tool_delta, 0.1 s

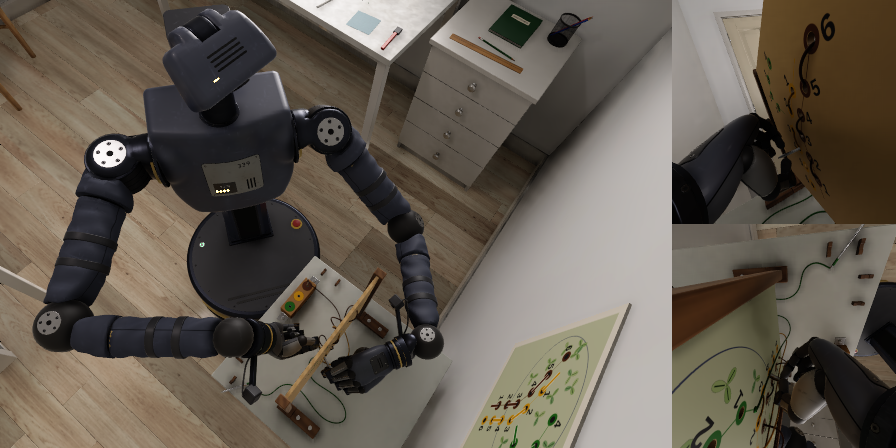R 44 912 155, 95 23 18, -23 97 -4, 0, tips 18 37 106, 19 51 108, 7 43 68, -10 41 60, -21 40 55. L 63 916 102, -76 65 -9, 55 70 46, 8, tips 18 -31 107, 18 -63 108, 6 -43 73, -10 -42 63, -22 -41 57. Base. Camera 1791, 8 89 44, 100 -9 0

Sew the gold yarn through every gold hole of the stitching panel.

R499501498500499500500t500503499i500497498m500500501r500499501l500500500 L500500500t500500499i500500500m500500500r500500501l500500500 B500500500
